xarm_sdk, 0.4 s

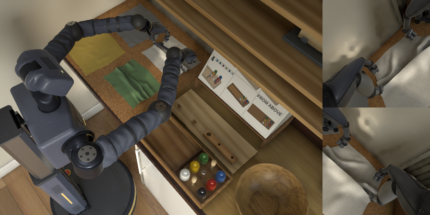R 722 90 41, 6 2 -100, 95 29 7, 41, tips 15 19 124, 24 75 125, 6 75 126, -10 40 66, -21 39 59. L 700 281 40, 7 0 -100, -100 6 -7, 42, tips 14 -18 124, 24 -75 125, 7 -75 125, -10 -40 66, -21 -39 59. Base. Camera 67 -691 1332, 27 42 -87, 84 -55 0
right.set_servo_cartesian([722.3, 90.4, 40.8, 176.3, -0.3, 107.1])
right.set_gripper_position(363)
right.move_thumb(14.6, 18.9, 124.5)
right.move_index(23.7, 74.7, 125.5)
right.move_middle(6.2, 75.1, 125.6)
right.move_ring(-9.8, 39.9, 66.2)
right.move_little(-21.4, 39.2, 59.4)
left.set_servo_cartesian([700.3, 281.3, 40.0, -176.1, 0.0, -93.2])
left.set_gripper_position(370)
left.move_thumb(14.5, -18.5, 124.2)
left.move_index(23.5, -75.3, 125.1)
left.move_middle(6.6, -75.3, 125.0)
left.move_ring(-9.9, -39.9, 66.3)
left.move_little(-21.2, -39.0, 59.5)
base.move(0.0, 0.0, 0.0)

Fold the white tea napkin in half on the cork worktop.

right.set_servo_cartesian([735.4, 91.7, 32.1, 176.1, -0.3, 107.0])
right.set_gripper_position(382)
right.move_thumb(14.6, 17.8, 124.5)
right.move_index(23.7, 75.9, 125.5)
right.move_middle(6.2, 76.2, 125.6)
right.move_ring(-9.9, 39.9, 66.3)
right.move_little(-20.7, 39.3, 59.1)
left.set_servo_cartesian([712.8, 283.0, 31.7, -176.0, 0.0, -93.2])
left.set_gripper_position(382)
left.move_thumb(14.6, -18.6, 124.2)
left.move_index(23.5, -75.9, 125.1)
left.move_middle(6.6, -75.9, 125.0)
left.move_ring(-9.9, -40.0, 66.3)
left.move_little(-21.0, -38.9, 59.5)
base.move(0.1, 0.0, 0.0)
